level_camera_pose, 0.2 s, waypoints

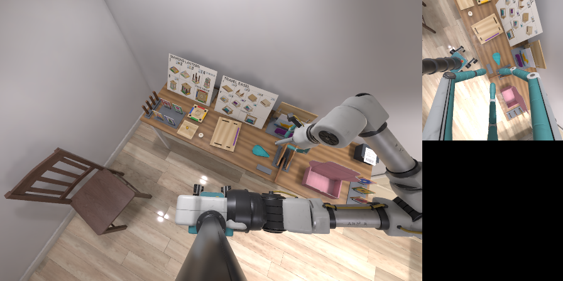R 302 648 247, -1 97 25, 98 -5 20, 36, tips 0 -25 200, 21 12 200, -21 12 200. Base. Camera 1235, -1 93 36, 100 1 0
R575662312499597525598495520036t500500500i500500500m500500500 B500500500

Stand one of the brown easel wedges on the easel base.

R577667311514599506599486494036t500500499
